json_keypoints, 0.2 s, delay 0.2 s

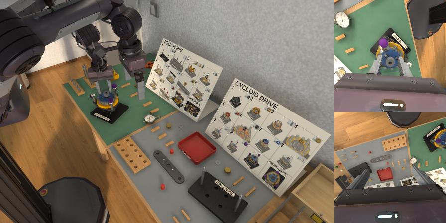R 485 -243 399, 0 0 -100, 0 100 0, 110. L 436 89 169, 1 1 -100, -96 28 0, 40. Base. Camera 300 -854 869, 33 65 -68, 89 -45 0
{"right": {"points": [485.2, -242.9, 519.1, 485.1, -307.9, 399.1, 485.1, -177.9, 399.2]}, "left": {"points": [435.1, 88.1, 288.6, 406.8, 97.3, 168.5, 464.8, 80.3, 168.8]}, "base": [0.0, 0.0, 0.000]}

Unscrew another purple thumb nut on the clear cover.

{"right": {"points": [485.2, -243.4, 519.2, 485.0, -308.3, 399.2, 485.0, -178.3, 399.2]}, "left": {"points": [445.6, 47.0, 280.5, 425.2, 69.4, 160.5, 467.2, 26.0, 160.5]}}
